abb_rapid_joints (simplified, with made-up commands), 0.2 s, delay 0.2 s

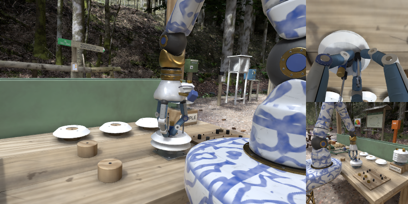R joints -12 15 -6 136 3 29 -56, 370 37 82, 0 0 -100, 50 87 0, 14, tips 0 -14 146, 14 8 146, -12 7 146. Torso joints 521. Camera -109 438 266, 80 -57 -16, -58 -82 4
MoveAbsJ [-12.1,14.7,-5.9,135.9,3.2,29.2,-56.3], v10, fine, tool0;
g_MoveTo 14.0;
Set_thumb [0.0,-14.3,146.0];
Set_index [14.5,7.8,146.0];
Set_middle [-12.3,7.1,146.0];
Set_torso [520.7];

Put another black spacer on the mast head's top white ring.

MoveAbsJ [-12.2,14.3,-5.9,135.8,3.1,29.7,-56.2], v20, fine, tool0;
g_MoveTo 21.7;
Set_thumb [0.0,-18.8,146.0];
Set_index [16.2,9.0,146.1];
Set_middle [-16.3,9.7,146.0];
